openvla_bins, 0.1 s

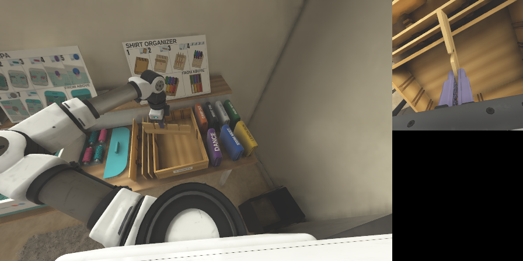R -162 -26 623, -6 63 77, 2 -77 63, 4. Base. Camera 642, 0 -62 -78

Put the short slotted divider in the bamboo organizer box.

136 127 129 129 118 118 0 128 128 128
